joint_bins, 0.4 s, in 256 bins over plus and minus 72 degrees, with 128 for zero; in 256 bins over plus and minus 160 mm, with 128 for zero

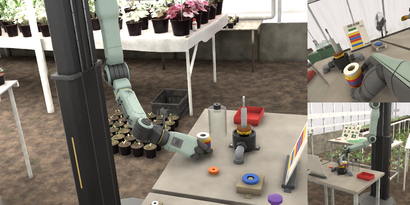R joints 46 -2 75 66 -63 -31, 508 -121 22, 34 72 -60, 91 -42 1, 33, tips 20 20 148, 20 92 150, 8 54 76, -13 51 67. Torso joints 812. Base. Camera 973 -1481 815, -41 83 -37, 91 40 -9

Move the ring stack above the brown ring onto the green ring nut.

128 128 128 128 129 128 93 128 122 128 128 135 128 128 127 131 128 127 131 128 128 128 128
